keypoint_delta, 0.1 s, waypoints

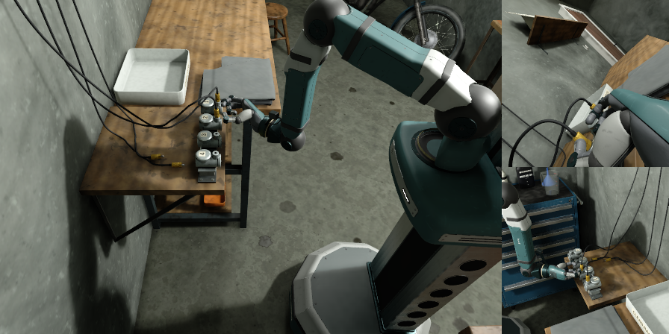R -66 667 827, -100 -2 -9, -9 -2 100, 17, tips 17 25 106, 17 69 108, 6 43 74. Base. Camera 771, 3 74 67, 100 -4 0

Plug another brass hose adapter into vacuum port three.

R511451498502533503502533503t500500500i500500500m500500500 B500500500
